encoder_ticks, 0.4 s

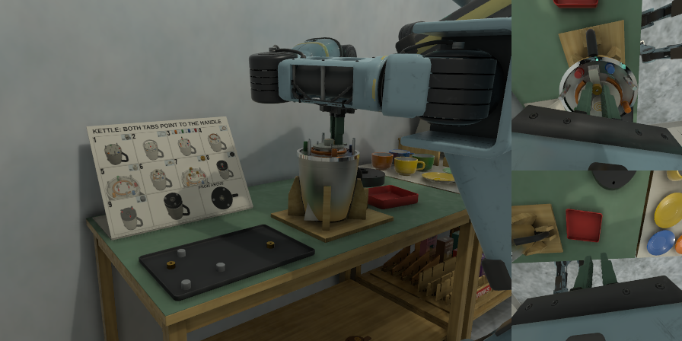R joints 130 69 -80 122 -73 106 -125, 393 -329 297, -1 0 -100, 1 -100 0, 16. L joints 119 9 -83 94 93 -97 -37, 448 -29 223, -1 -1 -100, -84 55 1, 17. Torso joints 403. Base. Camera -159 874 395, 69 -68 -23, -70 -71 0
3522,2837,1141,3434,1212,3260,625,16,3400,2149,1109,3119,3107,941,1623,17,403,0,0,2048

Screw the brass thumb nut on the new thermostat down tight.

3522,2837,1140,3434,1212,3259,625,16,3406,2148,1101,3118,3115,946,1929,32,403,0,0,2048
